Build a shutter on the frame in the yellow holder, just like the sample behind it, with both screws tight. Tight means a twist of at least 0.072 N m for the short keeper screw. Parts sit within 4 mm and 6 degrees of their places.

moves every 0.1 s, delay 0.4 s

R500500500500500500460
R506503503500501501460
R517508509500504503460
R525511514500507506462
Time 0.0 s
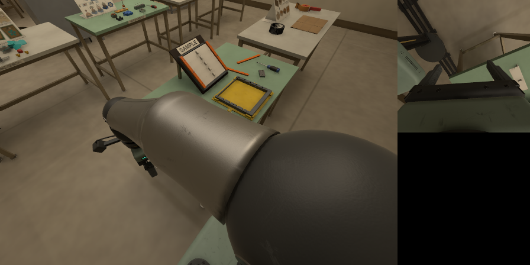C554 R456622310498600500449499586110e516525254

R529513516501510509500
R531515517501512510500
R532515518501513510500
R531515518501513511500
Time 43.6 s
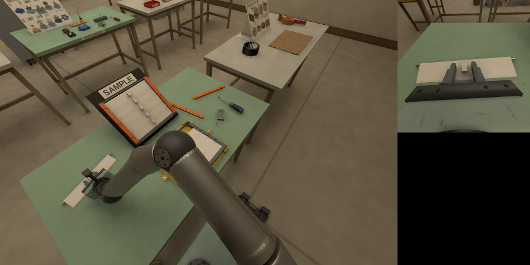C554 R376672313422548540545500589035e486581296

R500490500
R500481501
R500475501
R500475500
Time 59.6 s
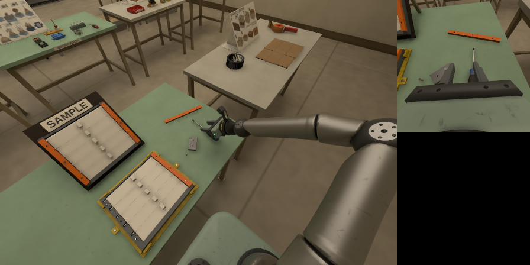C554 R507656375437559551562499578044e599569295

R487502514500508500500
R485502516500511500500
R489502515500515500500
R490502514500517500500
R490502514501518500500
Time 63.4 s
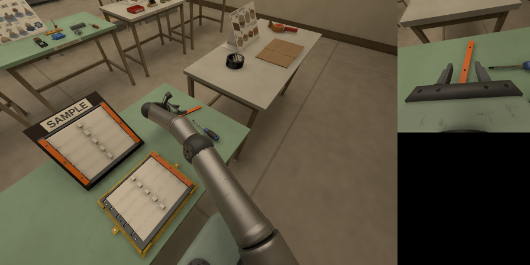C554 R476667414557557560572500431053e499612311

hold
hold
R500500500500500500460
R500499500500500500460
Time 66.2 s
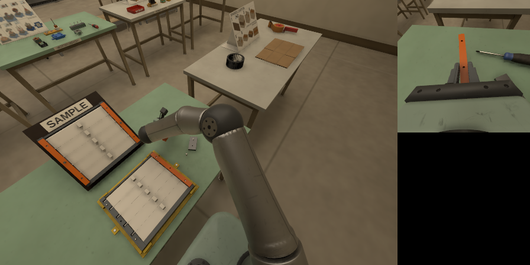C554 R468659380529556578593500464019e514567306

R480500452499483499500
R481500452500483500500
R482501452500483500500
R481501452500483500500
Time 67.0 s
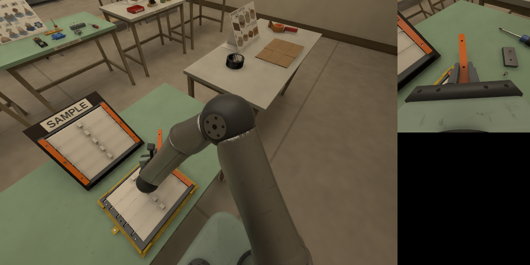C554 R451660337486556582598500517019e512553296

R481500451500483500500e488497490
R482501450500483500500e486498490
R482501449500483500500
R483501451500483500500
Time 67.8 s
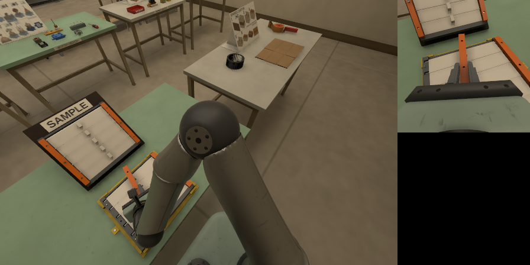C554 R435660295448556565578499563019e503552289

R498506494
hold
hold
hold
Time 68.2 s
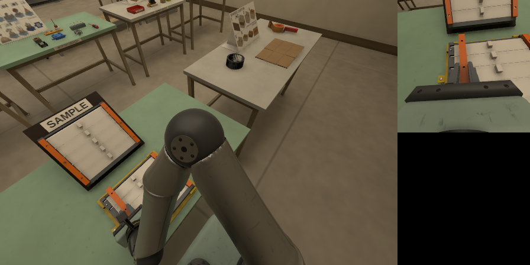C554 R429662277436555553564499577019e496556287

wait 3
R497501495
R494501490499500500500
R492501489
R492501490
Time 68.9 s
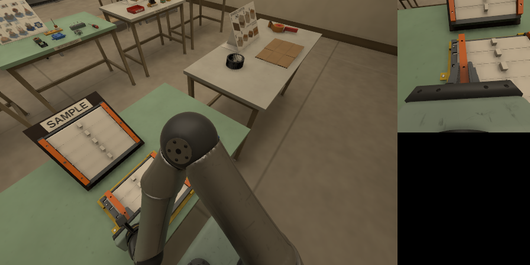C554 R429663276436555553563499578019e496556288

R494504491
R496506493e491504495
R498505497e494503497
R499504499
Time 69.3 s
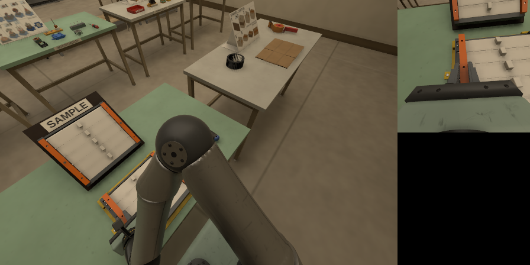C554 R427664273436556552563500578019e493557286

R500504501
R500503500
R500502500
hold
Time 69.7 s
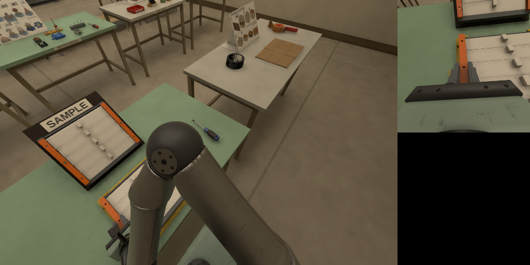C554 R425666270436556552563500578019e489560285

hold
R500500500500500499525
hold
hold
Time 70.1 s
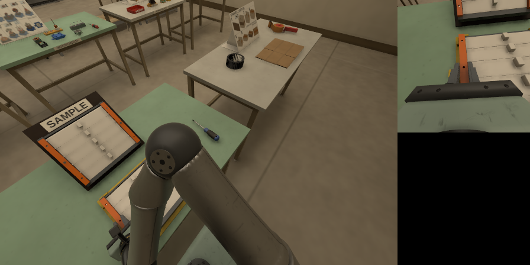C554 R425667270436556552563500578019e489561285

hold
hold
hold
R504487505500501500484
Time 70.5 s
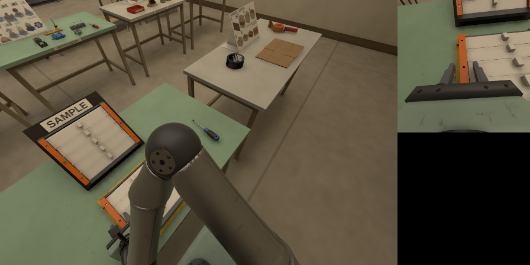C554 R425667270436556552563499578044e489560285

R509476512499503500500
R519481525499505500500
R527491538499507499500
R532496544499508499500
R533499545499508500500e531489510
R532500545499508500500
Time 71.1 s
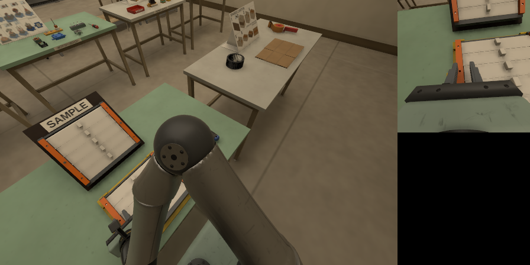C554 R429660276439557555566500575028e497553286

R533500545499508499500
R533499545499508499500
R533499545499508499500
R533500545499508499500
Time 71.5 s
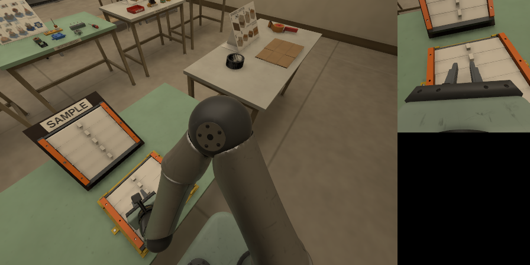C554 R442659294445558560574501567028e508548289

R532499544499508499500e527494501
R533499544499508499500e525494500
R533500544499508500500e524496501
R533500545499508500500e523498502
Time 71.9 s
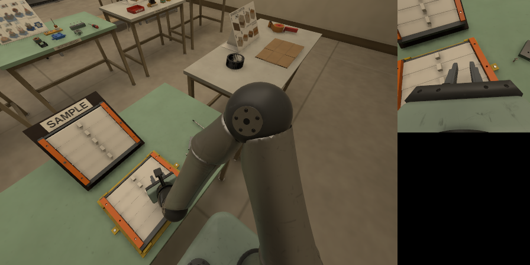C554 R456659314454560565582501558028e523545292

R533499544499507499500e521498502
R533499544499508499500e519499502
R533500544499508499500e517502502
R530500540499507499500e514502502
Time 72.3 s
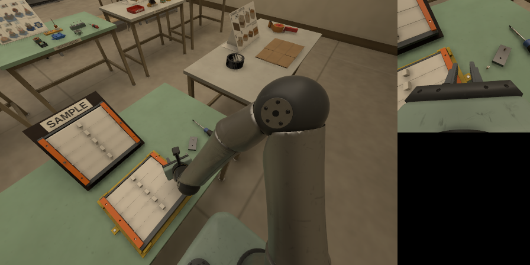C554 R471659334462562569588501547028e534543293

R526500535499506500500e511503504
R519503526499504500500e509505506
R512506516
R505504507
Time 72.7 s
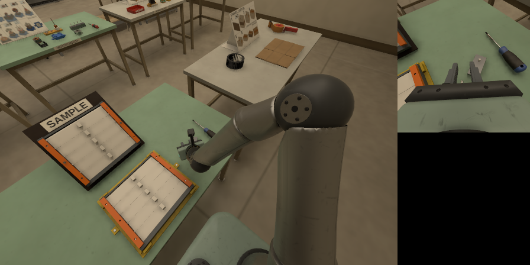C554 R486659354472563572593500536028e543543294

hold
hold
hold
R500500500
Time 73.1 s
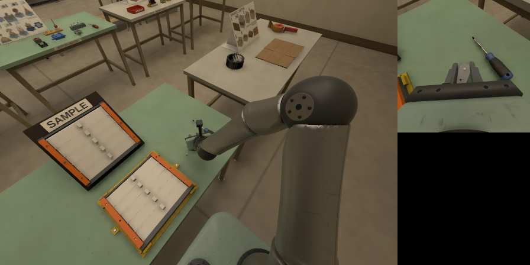C554 R493661364475564572595501532028e548545297

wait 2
R499507502501501500500
R498514504
R497518506
R498517506
R499515504
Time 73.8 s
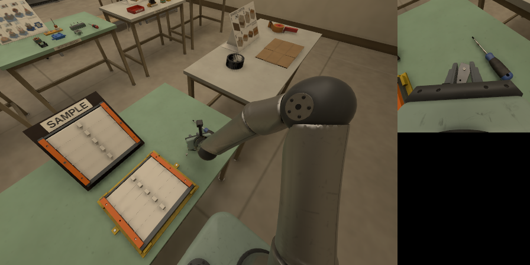C554 R493662364476564573595500531028e548547298

R499510503
R500505502
hold
R500500500
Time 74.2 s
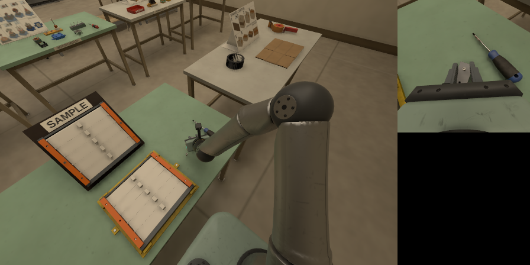C554 R492669366476564573595500531028e547552303

hold
R500500500500500499472
hold
R500500500500500500500
hold
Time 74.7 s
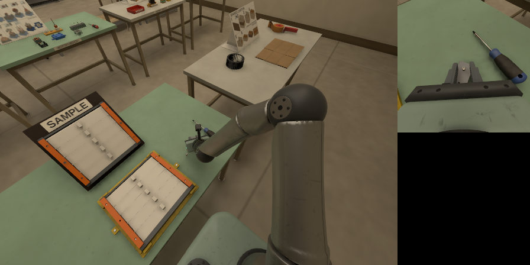C554 R492671367476563573595500531028e547555305

R500498500
R500490500
R500481500
R500476499
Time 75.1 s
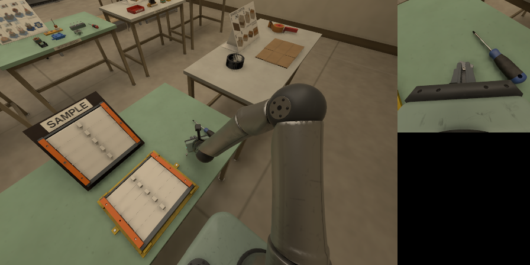C554 R492671367476564573595500531008e547555305

R500475500e496479481
R499484500
hold
hold
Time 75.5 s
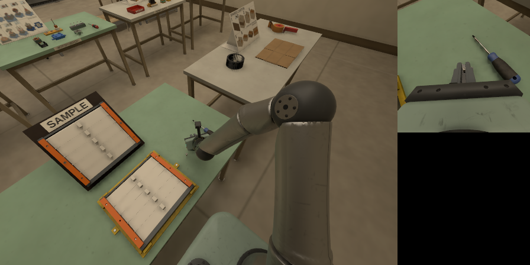C554 R492665367476564573595500531008e547551302

hold
B499500500
B492500500
B480499500
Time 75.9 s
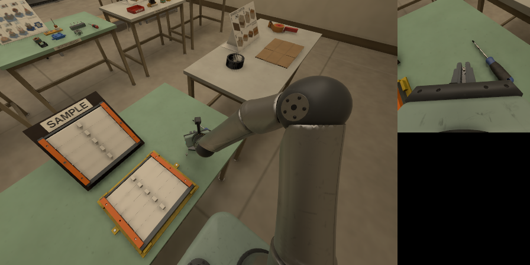C554 R492659367476564573595500531008e546545297

B466499500
R500499499 B455499500
B447498500
B442499499
B441499499
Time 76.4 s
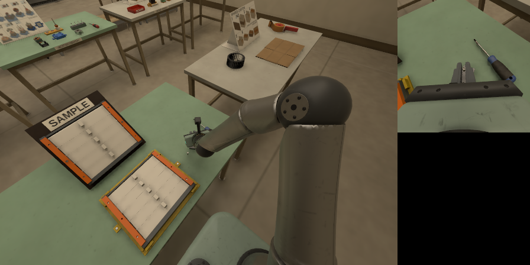C554 R492659367476564573595500531008e544545295

B444498500
B450499500
B460499500
B471499500
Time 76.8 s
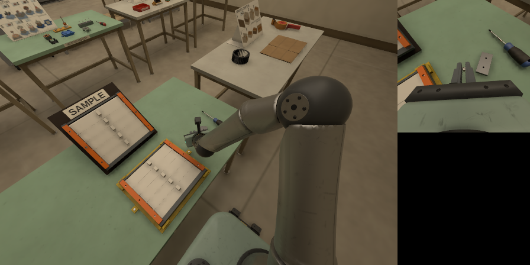C554 R492659367476564573595500531008e544545294

B484500500
hold
hold
hold
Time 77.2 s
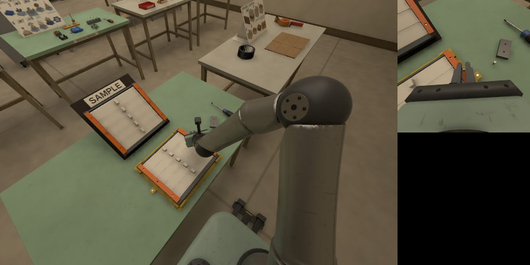C554 R492659367476564573595500531008e545545296

hold
hold
hold
R505497500500497500500
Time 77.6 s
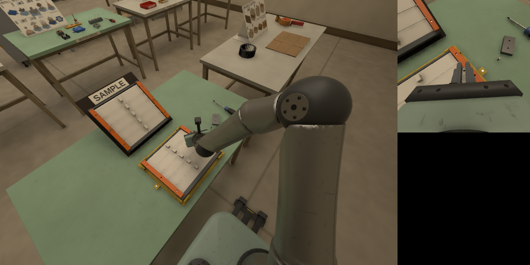C554 R492659367476564573595500531008e546545297

R510495499501493499500
R510496499501489498500
R506497499501485498500
R506498499502485498500
R506499498502487498500
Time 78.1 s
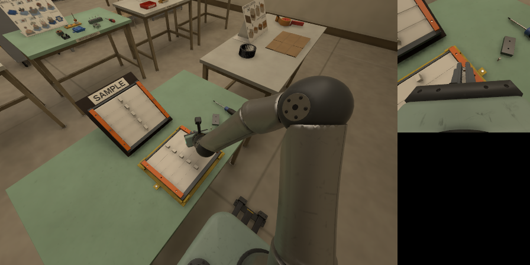C554 R493659367475564573594500533008e548545296

R506502499501491499500
R506504500500496500500
R504504500
hold
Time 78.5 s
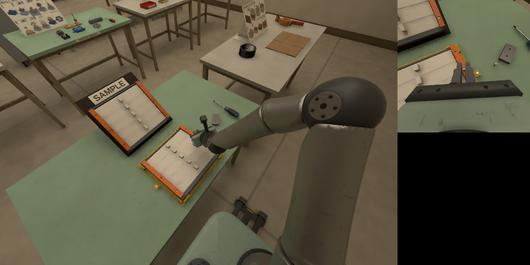C554 R497657366462563568585495553008e561546295

hold
hold
hold
hold
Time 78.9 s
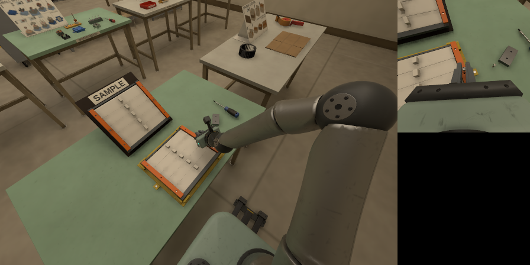C554 R499658366458563565581494558008e565547296

hold
hold
hold
R501500501
hold
R500500501500499500500
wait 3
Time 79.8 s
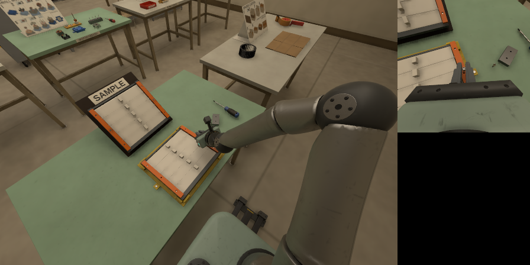C554 R499658366458563565581494558008e565547296

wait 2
R500504499
R500508498
R500509499
R500508499
R500506500
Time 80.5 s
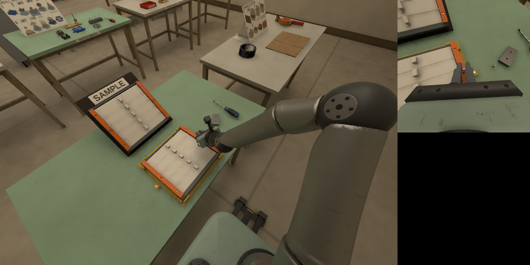C554 R499659366458563565581494558008e565548297

R500505500
R500505500
R500505500
R500505500
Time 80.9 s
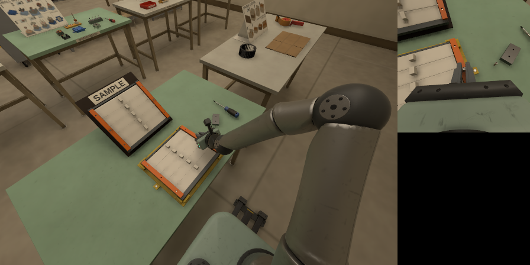C554 R499662366458563565581494558008e566551299

R500504500
R500503500
R500501500
hold
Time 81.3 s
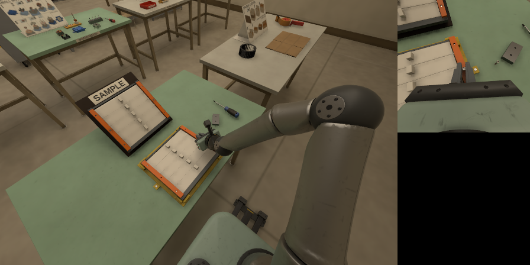C554 R499664366458563565581494558008e566552300

hold
R500500500500501500516
hold
hold
hold
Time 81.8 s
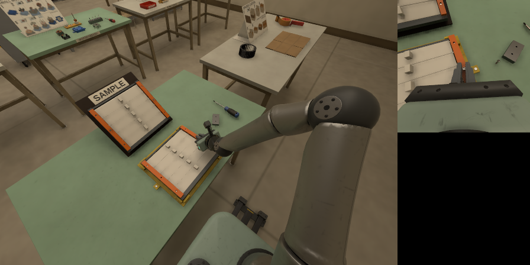C554 R499665366458563565581494558008e566553301

R500500500498499498500
R501499499495499496500
R501499499491500494500
R501500499488500492500
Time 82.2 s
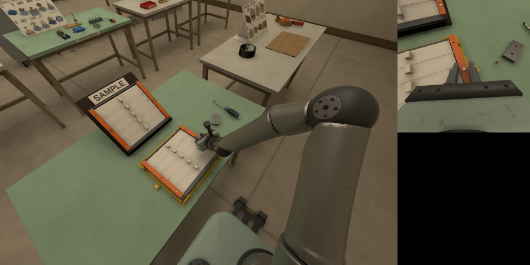C554 R499666366458563565581494558024e566553301

R501501499487499491500
R500500499487499491500
R500500499486499490500
R500501499486499490500
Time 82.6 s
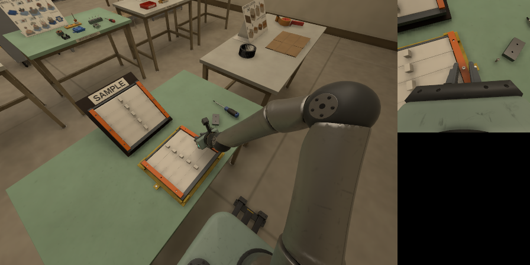C554 R499665366462572558581494559024e561549299

R500501499486500490500
R501501500486500490500e462503496
R500501500486499490500
R502502499486499490500
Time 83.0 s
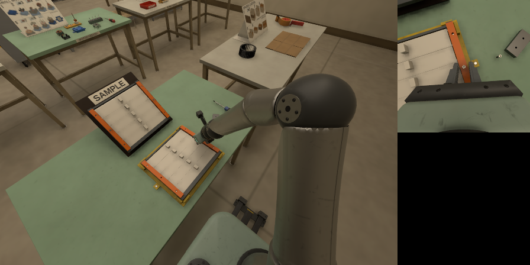C554 R500666365474589538579496562024e538542293

R500501499487500491500
R501501500488500492500
R501502500490499493500
R500502499492499494500
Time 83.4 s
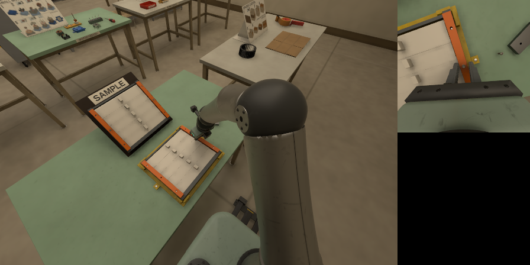C554 R500666365488598518577498563024e524545293

R501502499495500496500
hold
hold
R500500500500500500500
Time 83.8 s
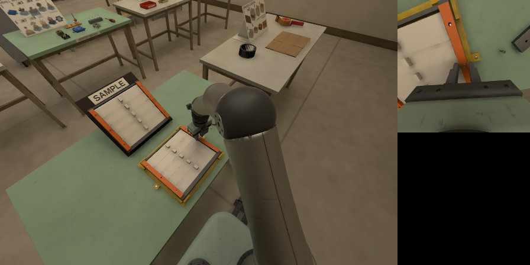C554 R500667364499600502577500564024e518550296

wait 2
R500499501499492500500
R500499501499482500500
R500500500500469500500
R500500500500456500500
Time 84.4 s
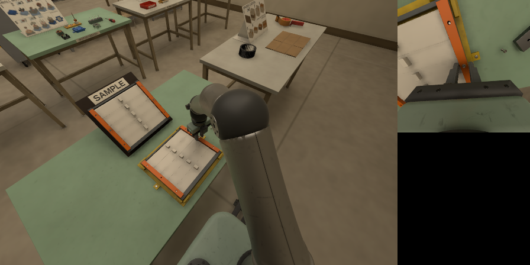C554 R500667364500600500577500564024e517551296

R500499500500451500500
R500500500500451501500
R500500500500450501500
R500500500500450500500
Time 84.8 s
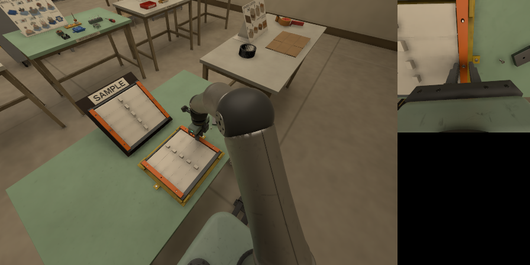C554 R500667365500600500540500592024e522551298

R500500500500450500500
R500500500500451500500
R500500500500451500500
R500500500500450500500
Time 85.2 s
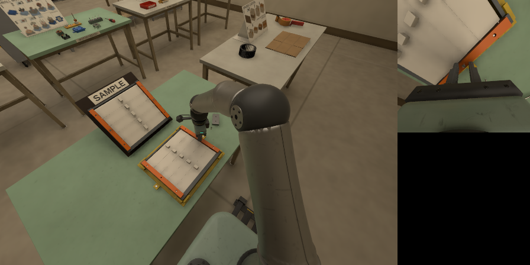C554 R500667365500600500464500593024e529551300

R501501500499450500500
R500501500499451500500e519507507
R500500500500451500500
R500500500500451500500
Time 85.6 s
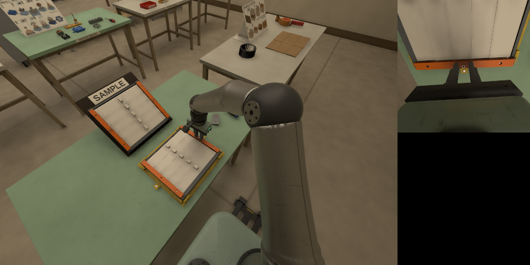C554 R500667365500600500409500541024e536552302

R500500499500450500500
R500500500500450501500
R500500500500451500500
R500500500500451500500
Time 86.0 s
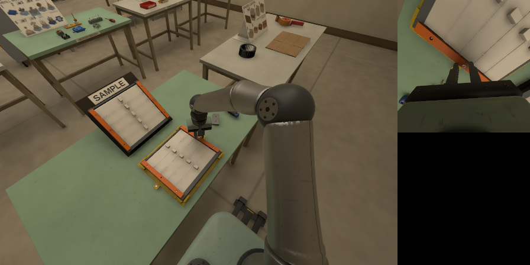C554 R500667365500600500406500466024e543555305

R499500500500450500500e518511507
R501501500500450500500
R500500500500451500500
R499500500500450500500
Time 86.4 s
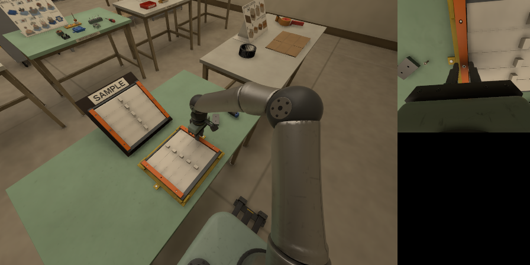C554 R500667364500600500448500415024e548558307

R500500500500450500500
R501500500500451500500
R500500500500451500500
R500501501500450500500e513515505
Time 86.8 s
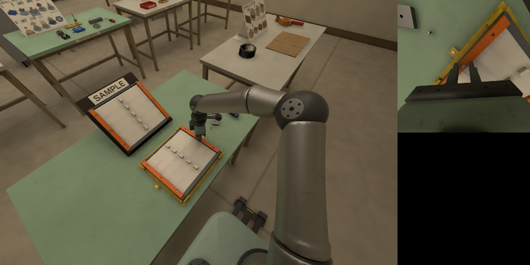C554 R500667364500600500532500405024e557564310

R500501500500450500500
R500500500500454500500
R500500500500472500500
R500500500500491500500
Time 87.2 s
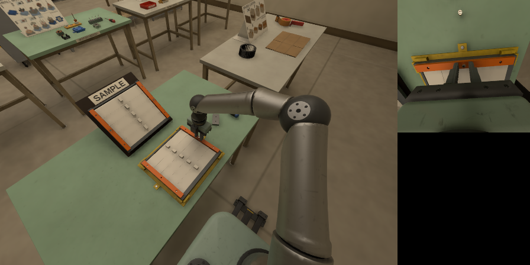C554 R500667365500600500589500454024e562569312

hold
hold
R500500500500500500476
hold
